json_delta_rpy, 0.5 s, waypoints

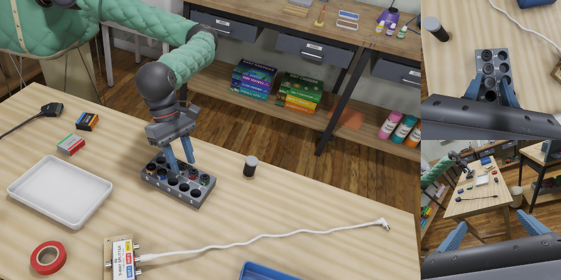R 781 -40 217, 12 87 -47, 99 -16 -5, 110. L 688 858 60, 28 41 -87, 83 -56 0, 39. Camera 1187 972 634, -72 -8 -69, -20 97 10

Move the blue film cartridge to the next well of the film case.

{"right": {"position": {"x": -0.2, "y": 0.2, "z": -0.1}}, "left": {"position": {"x": 14.9, "y": -22.4, "z": 15.0}, "rotation": {"roll": 0.9, "pitch": -0.3, "yaw": 0.2}}}
